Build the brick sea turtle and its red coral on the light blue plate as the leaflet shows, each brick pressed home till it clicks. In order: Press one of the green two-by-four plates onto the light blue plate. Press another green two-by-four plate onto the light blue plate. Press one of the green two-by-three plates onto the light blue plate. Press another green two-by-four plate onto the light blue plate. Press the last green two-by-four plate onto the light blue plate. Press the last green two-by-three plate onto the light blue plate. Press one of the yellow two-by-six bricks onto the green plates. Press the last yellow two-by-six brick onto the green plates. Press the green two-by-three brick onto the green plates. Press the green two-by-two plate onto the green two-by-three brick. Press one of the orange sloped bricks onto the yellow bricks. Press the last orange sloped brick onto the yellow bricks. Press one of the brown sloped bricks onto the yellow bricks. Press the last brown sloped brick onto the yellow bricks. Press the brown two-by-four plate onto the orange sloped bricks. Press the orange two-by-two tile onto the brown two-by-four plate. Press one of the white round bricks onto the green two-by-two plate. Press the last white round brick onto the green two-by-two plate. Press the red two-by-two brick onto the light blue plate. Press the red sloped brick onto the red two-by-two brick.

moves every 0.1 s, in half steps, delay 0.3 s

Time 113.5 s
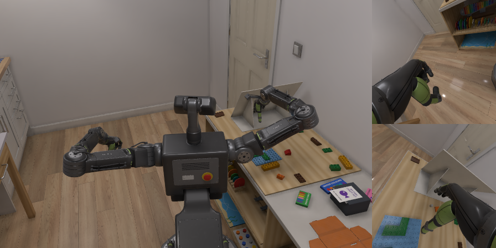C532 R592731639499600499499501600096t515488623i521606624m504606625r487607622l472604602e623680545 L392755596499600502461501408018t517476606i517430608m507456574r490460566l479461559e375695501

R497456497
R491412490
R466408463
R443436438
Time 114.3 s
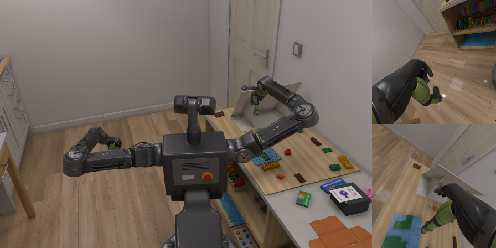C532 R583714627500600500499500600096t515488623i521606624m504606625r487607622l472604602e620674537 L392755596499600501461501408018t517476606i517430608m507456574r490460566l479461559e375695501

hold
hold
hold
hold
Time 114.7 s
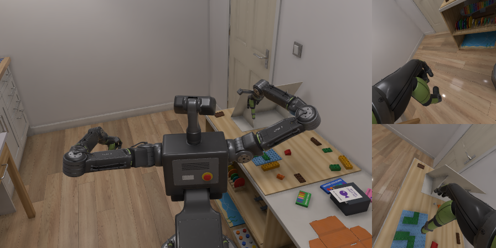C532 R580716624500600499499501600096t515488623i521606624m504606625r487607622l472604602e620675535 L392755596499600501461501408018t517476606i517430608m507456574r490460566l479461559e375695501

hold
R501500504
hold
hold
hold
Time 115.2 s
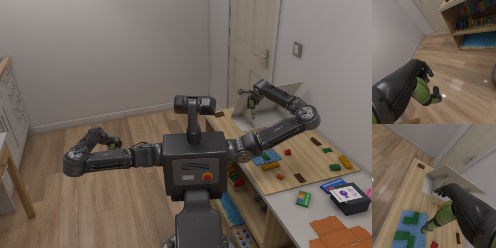C532 R580716624500600499499501600096t515488623i521606624m504606625r487607622l472604602e620675535 L392755596499600501461501408018t517476606i517430608m507456574r490460566l479461559e375695501

Rm500499500
Ri498500500m500485500r500492501l500499501
Ri496500500m500453485r500462496l502480507
Ri495500500m501444465r502437471l505448499
Rm502457453r502446450l507437471
Ri498500500m502481463r502472451l505457452
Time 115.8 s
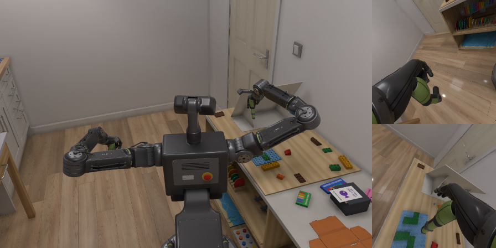C532 R580716624500600499499501600094t515488623i519606624m504587624r487594623l472600605e620675535 L392755596499600501461501408018t517476606i517430608m507456574r490460566l479461559e375695501

Rm501495482r501495472l502486460
Rm501499494l500500484
Rr500501497l501500498
R503498503m500500499r500500498l501500498
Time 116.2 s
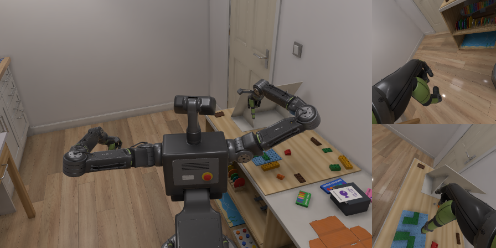C532 R580716624500600499499501600072t515488623i516605624m506544576r490540570l478538565e620675535 L392755596499600501461501408018t517476606i517430608m507456574r490460566l479461559e375695501

R518494510503506503500
R542488525509518510500l500501497
R575484539516530514500
R608484548519540519500e528554493
R638490554521550524500e532572498
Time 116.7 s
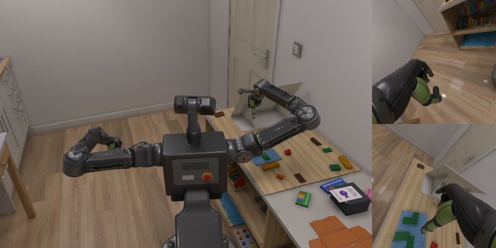C532 R582715625498600501503499600072t515488623i516605624m506544574r490540566l479539561e621677535 L392756596499600501461501408018t517476606i517430608m507456574r490460566l479461559e375695501

R663506556522560527500e532584505
R681530552520566528500e530592512
R684560549515570529500e525598526
R679590545511572529500e519602538
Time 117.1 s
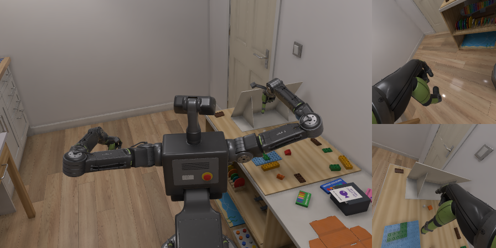C532 R606712636485597519535488593072t515488623i516606624m506544574r490540566l479539560e628691534 L392756596499600501461501408018t517476606i517430608m507456574r490460566l479461559e375695501

R661616543506568525500e508600549
R636632543501564522500e500594561 Le500502500
R604638542497558514500e492582567
R574626544495552507500e485566575
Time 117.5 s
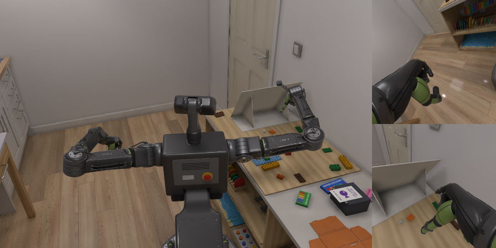C532 R644726647478590538578493562072t515488623i516606624m506544574r490540566l479539560e632712542 L392755596499600501461501408018t517476606i517430608m507456574r490460566l479461559e375695501

R549614542493544502500e479556573
R531592540492536497500e475544572
R517572536493528495500e475532561
R510550527494520494500e479522550
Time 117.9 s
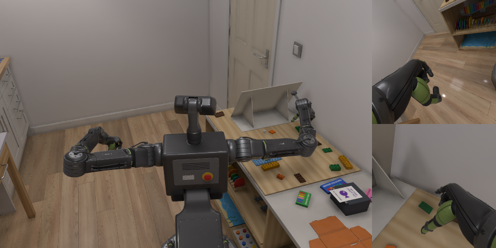C532 R665754656485589543596503527072t515488623i516606624m506544574r490540566l479539560e629727557 L392755596499600501461501408018t517476606i517430608m507456574r490460566l479461559e375695501

R504530518496512494500e484514533
R501514511499506496500
hold
hold
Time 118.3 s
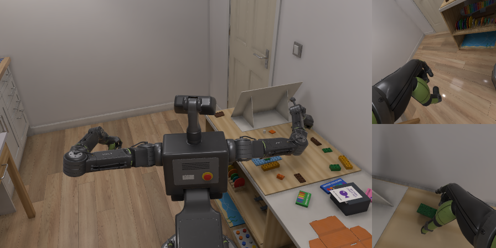C532 R669768662495591541600501509072t515488623i516606624m506544574r490540566l479539560e624733568 L392756596499600501461501408018t517476606i517430608m507456574r490460566l479461559e375695501

hold
hold
hold
hold
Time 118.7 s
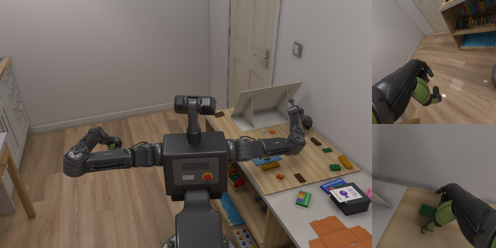C532 R669769663497591541600500508072t515488623i516606624m506544574r490540566l479539560e624733568 L392755596499600501461501408018t517476606i517430608m507456574r490460566l479461559e375695501

R498496499
hold
R500498500
hold
Rt500502501i500498501
R497498501498500499500t500512501i500489501
R497500501
Rt500513501i499487498
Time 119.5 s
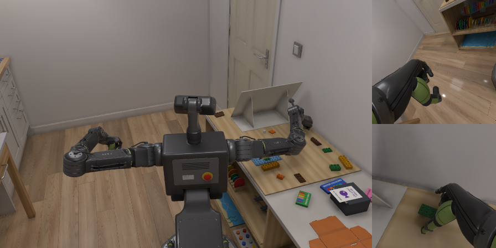C532 R669769663497591541600500508072t515488623i516605624m506544574r490540566l479539560e624733568 L392755596499600501461501408018t517476606i517430608m507456574r490460566l479461559e375695501

R500500500i499487489
Rt500503498i501485483
R500498500500502500500t500506493i501489485
Rt500510486
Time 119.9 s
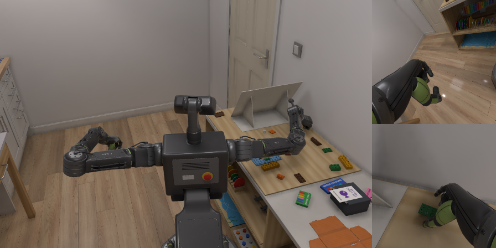C532 R669769663497591540600500508048t515503625i515587622m506544574r490540566l479539560e624733568 L392755596499600501461501408018t517476606i517430608m507456574r490460566l479461559e375695501

Rt500511483i500497498
Rt500510487i500497500
Rt500502502i501494499
Rt500509501i502488496m500500497r500500497l500500498
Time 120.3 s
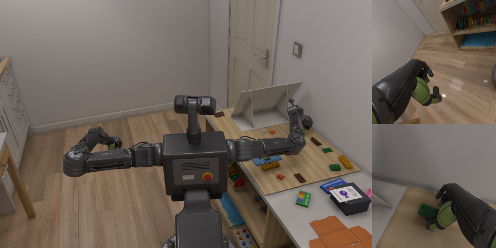C532 R669769663497591540600500507032t516513613i516576607m506544574r490540566l479539560e624733568 L392755596499600501461501408018t517476606i517430608m507456574r490460566l479461559e375695501

Rt500503498i500498500m500499500r501500500l501500500
R494508504t501510493i501496499m500500498r500500499l500500499
R483522511500498500500t500496497i499507503m500500502r500500502l500500501
R481532512t500498499i499503501
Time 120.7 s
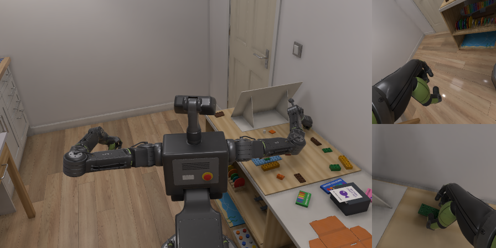C532 R669769663497591540600500507019t516522610i518567605m506544573r490540564l479539559e624733568 L392755596499600501461501408018t517476606i517430608m507456574r490460566l479461559e375695501

R489530509500498500500t500496500i499505501
R497520503t500499500
Ri500502500
R500500500
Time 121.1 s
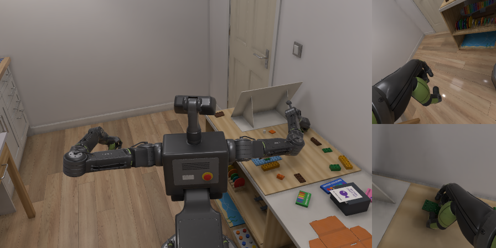C532 R666775665497591540600500508022t516521606i517572607m506543574r490540566l478539559e623735569 L392755596499600501461501408018t517476606i517430608m507456574r490460566l479461559e375695501

hold
hold
R500500500
R500502500
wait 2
Rt500505500i500495500
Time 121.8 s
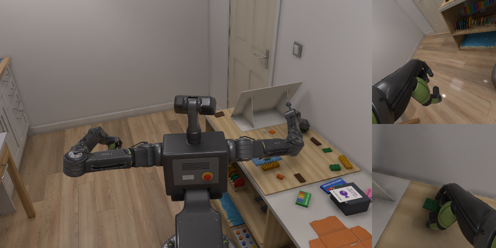C532 R667776665497591540600500508024t516520606i517574607m506543574r490540566l478539560e623736569 L392755596499600501461501408018t517476606i517430608m507456574r490460566l479461559e375695501

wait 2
Ri501495500
R499500502t500502500
Rt500498500i500500501
R499502502t500500499i500499499m500500499r500500499
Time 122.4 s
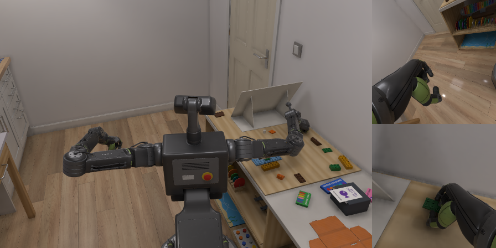C532 R667776665497591540600500508017t517524606i517569607m506543574r490540566l478539560e623736569 L392755596499600501461501408018t517476606i517430608m507456574r490460566l479461559e375695501

Rt500503499i500497498m500500497r500500497l501500498
Rt501505499i501495497
Rt500504499m500500497r500500497l501500497
R500502500t500505499i501493498m500500497r500500497
Rm500500497r500500497l501500498
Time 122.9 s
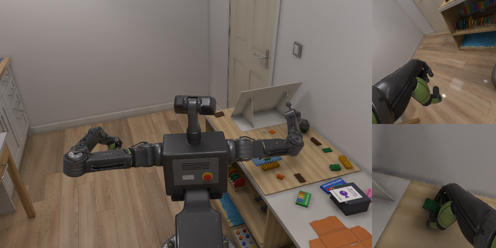C532 R667777665497591540600500508016t517525606i517567607m506544573r490540564l479539559e623736569 L392755596499600501461501408018t517476606i517430608m507456574r490460566l479461559e375695501

Rm500500497r500500497l501500498
R499504502m500500497r500500497l500500498
hold
Rm500500497r500501497l500500498
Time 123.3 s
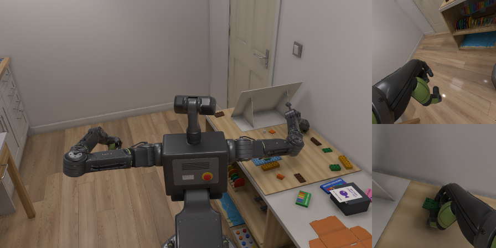C532 R666776665497591541600500508016t517525606i517568607m506544569r490540561l479539556e623736569 L392755596499600501461501408018t517476606i517430608m507456574r490460566l479461559e375695501

hold
Rm500500497l500501498
hold
R499488502m500501498r499501499l500501499
R497460501
R483430494500492500500t500504498i501494498r500501499l500501499
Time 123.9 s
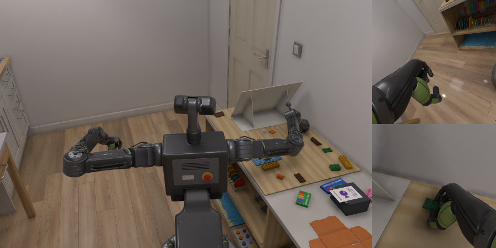C532 R666776665497591541600500508016t517525606i517568607m506544564r490541557l479540552e623736569 L392755596499600501461501408018t517476606i517430608m507456574r490460566l479461559e375695501

R462414482500476500500t500502499i501496499r500502499
R439422468500456500500t500501499i501497499m500500502r500501501l500500501
R421446460500442500500t500502499i501496499
R409470458499434502500
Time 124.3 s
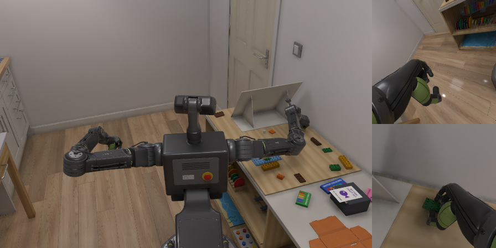C532 R662764663494591540599500516016t517525607i517567608m506545563r490542556l478541551e625732565 L392755596499600501461501408018t517476606i517430608m507456574r490460566l479461559e375695501

R406486459499430502500t499503498i500495498l501500500
R406494459499428502500t500504498m500500499r500501499l501501499
R404498458499426502500t500505498i501494498
R406498459499430502500
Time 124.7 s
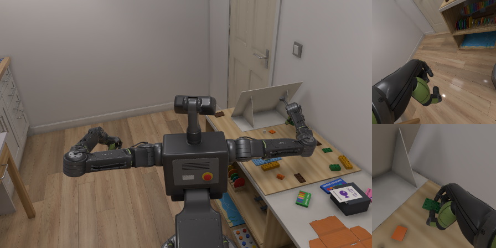C532 R644757654477592533582500558016t517525607i518567608m506545564r490542557l478541552e631720548 L392755596499600501461501408018t517476606i517430608m507456574r490460566l479461559e375695501

R406498459499436502500l500500499
R419506466499448502500m500500499r500500499
R439518475499464502500
R465518486499480502500t500504498
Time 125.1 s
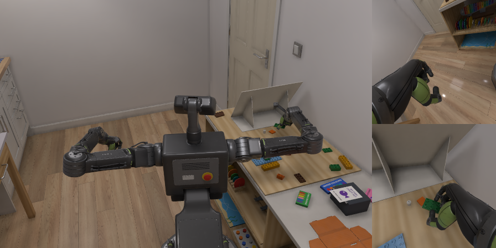C532 R623756644464592517543500590016t517525607i518567608m506545563r490543557l479542551e632709538 L392755596499600501461501408018t517476606i517430608m507456574r490460566l479461559e375695501

R485510495i500495498
Rt500501499i500497499m500500501r500500501l500500501
Rm500500502r500499502
Rm500500503l501499502
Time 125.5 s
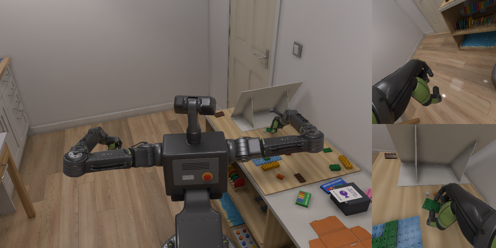C532 R614759640461591510527500596016t517525607i518567608m506545563r490543556l478542551e631707536 L392755596499600501461501408018t517476606i517430608m507456574r490460566l479461559e375695501

Rr500499502l501499502
hold
R501500504
hold
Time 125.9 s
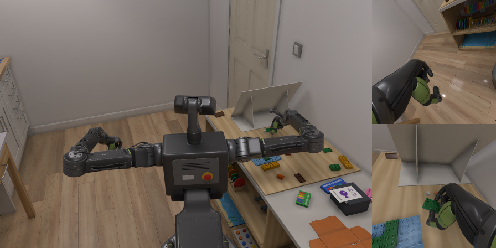C532 R614759640461591510527501596016t517525607i517567608m506545565r490542558l479541553e631707536 L392755596499600501461501408018t517476606i517430608m507456574r490460566l479461559e375695501

hold
R499500502
hold
B500500499
B497499490
Rm500499501r500500501 B492497473
B487496455
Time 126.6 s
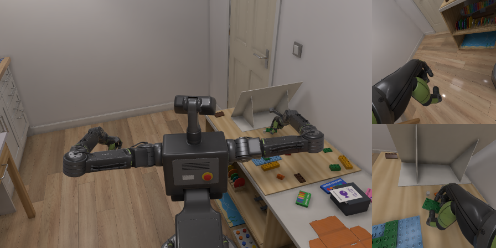C532 R614760640461591510527501596016t517525607i517567608m506545566r490542559l479541553e631707537 L392755596499600501461501408018t517476606i517430608m507456574r490460566l479461559e375695501

B484495443
B482494438
B483494441
B486496452
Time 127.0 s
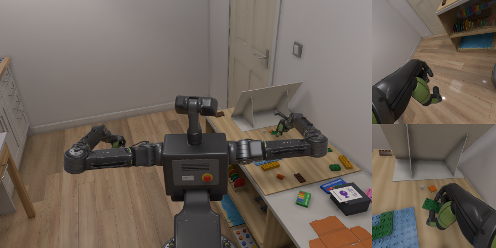C532 R625760625462591514536501593016t517525607i517567608m506544566r490542559l479541553e633707516 L400756602499600501452501412018t517476606i517430608m507456574r490460566l479461559e374695510

B491497467
B496499486
hold
hold
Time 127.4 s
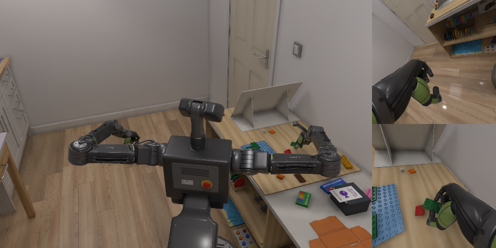C532 R642760596464591520550501586015t517525607i517567608m506544567r490542560l479541553e632707491 L416755610499600502439501421018t517476606i517430608m507456574r490460566l479461559e375695523

hold
hold
hold
hold
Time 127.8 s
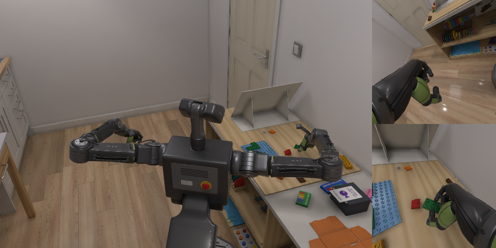C532 R642760595465591520551501586015t517525607i517567608m506544567r490542560l479541553e632708490 L417756611500600501438501422018t517476606i517430608m507456574r490460566l479461559e375695523

hold
R480492510500490500500
R453486520500478500500
R421488532498456499500
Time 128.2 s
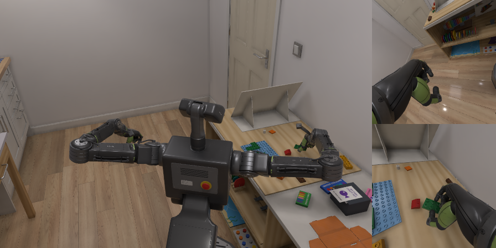C532 R642760594465591520551501586015t517525607i517567608m506544567r490542560l479541553e632707490 L417755610500600502438501422018t517476606i517430608m507456574r490460566l479461559e375695523

R398496543498438499500
R391506547498428499500t499502499
R394516544499426497500
R412536535499436497500
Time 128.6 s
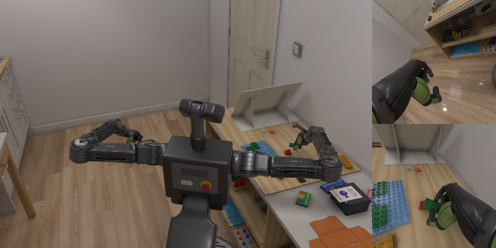C532 R630757598462592511530501595015t517525607i517567608m506544567r490542560l479541553e634716497 L416755610500600502438501422018t517476606i517430608m507456574r490460566l479461559e375695523

R431554527500450500500
R461554516500470500500
R485540506500488500500
R498522499
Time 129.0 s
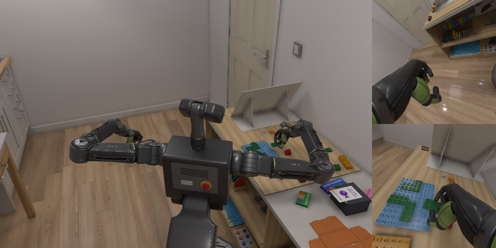C532 R610763606463592491481502598015t517525607i517567608m506544567r490542560l479541553e633733514 L417756611500600501438501422018t517476606i517430608m507456574r490460566l479461559e375695523

hold
hold
hold
hold
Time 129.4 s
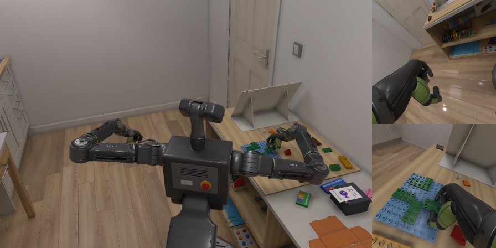C532 R606770607463592488471501596015t517525607i517567608m506544567r490542560l479541553e633736516 L417755611500600501438501422018t517476606i517430608m507456574r490460566l479461559e375695523

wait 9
R499504508495500507500
R496508511494500513500
R495512509494500511500
R495512502
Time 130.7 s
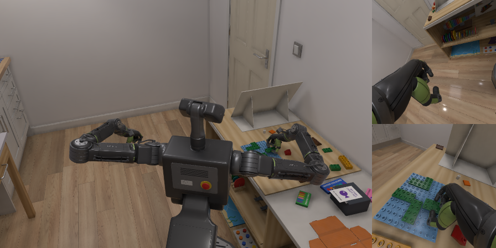C532 R606770607463592488472501596015t517525607i517567608m506544567r490542560l479541553e632736517 L416755611500600501438501422018t517476606i517430608m507456574r490460566l479461559e375695523

R496510499
R498508499
R500506500
hold
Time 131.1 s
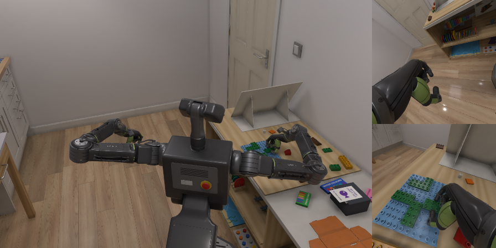C532 R605773608457589485472503596015t517525607i517567608m506544567r490542560l479541553e632738519 L417756611500600501438501422018t517476606i517430608m507456574r490460566l479461559e375695523

Rt500502499i500496498r500500499
Rt500503499i501495498m500501499r499500498l500500499
Ri501494498m500501498r499501498l500501498
Rt500504499m500501497r500501498
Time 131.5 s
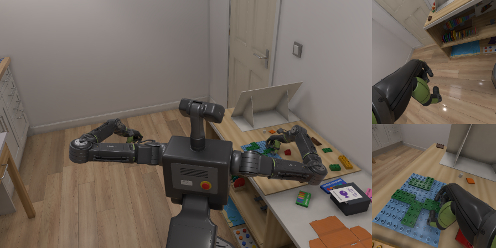C532 R605773608457589485472503596015t517525606i517568608m506544567r490542559l479541553e632738519 L416755611500600501438501422018t517476606i517430608m507456574r490460566l479461559e375695523

Rt500505498i501493497r500501498
hold
Rm500500499l500500499
R500502500500498500500
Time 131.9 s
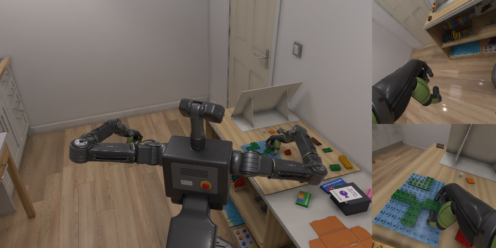C532 R605773608457589485472503596016t517525606i518568608m506545564r490543557l478542551e632738519 L416755611500600501438501422018t517476606i517430608m507456574r490460566l479461559e375695523

R499500497500496500500
hold
R500500500t500504498i501494498
Rt499502499i500496499
Rt499501499i500497499m500500502r500500501l501500501
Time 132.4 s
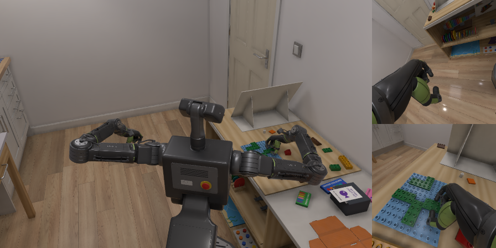C532 R605773608458589484470503595016t518525606i517568608m506545563r490543556l478542551e632739519 L416755611500600501438501422018t517476606i517430608m507456574r490460566l479461559e375695523

Rr500499502l501499502
Rm500499503
Rr500499502l500499502
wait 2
Ri500498500
R502498501t500500501i500499500r500500499l500500499
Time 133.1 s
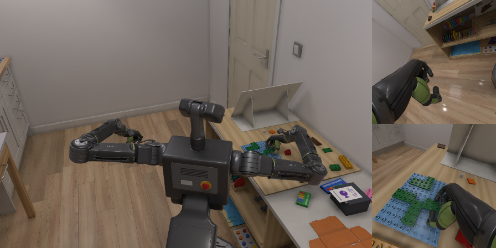C532 R605773608458589484470503595016t517525606i517568608m506544566r490541559l478540554e632739519 L416756611500600501438501422018t517476606i517430608m507456574r490460566l479461559e375695523

R501496503t500498500i500502500
R503492503501500498500t500496501i500504500
R499486502504500489500t500496500
R496480501510500478500t500498500m500500503r500500502l501500502
R496484501512500472500m500500505l500500503
R497492501510498472500m500500506r500499506l500499503
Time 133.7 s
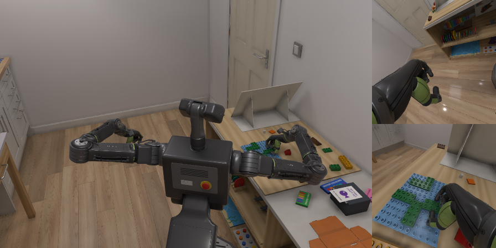C532 R605772608459590485470503595020t517523607i517570608m506544566r490541558l478540553e632738519 L417755611500600501438501422018t517476606i517430608m507456574r490460566l479461559e375695523

R497498501510498472500m500500505l500500502
R500500500512500470500r500499505l501500502
R500500500512500470500r500500502
R498500499509500474500m500500501r500500502l500500502
